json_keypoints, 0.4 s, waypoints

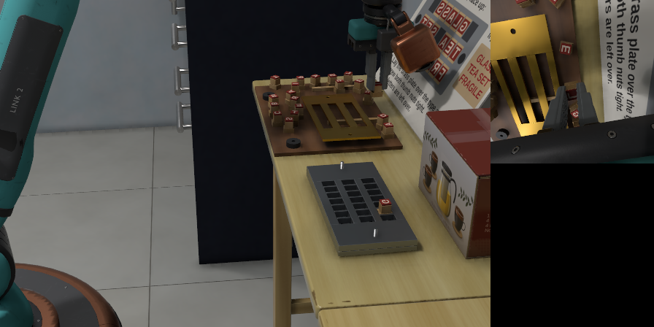R 755 353 73, 0 0 -100, 97 25 0, 14. Camera 613 -1014 606, -7 88 -46, 100 7 -2
{"arm": {"points": [754.9, 352.9, 193.4, 738.2, 348.7, 73.4, 771.0, 357.2, 73.4]}}

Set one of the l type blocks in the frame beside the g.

{"arm": {"points": [745.6, 194.6, 224.1, 736.1, 192.4, 104.1, 755.6, 196.8, 104.1]}}
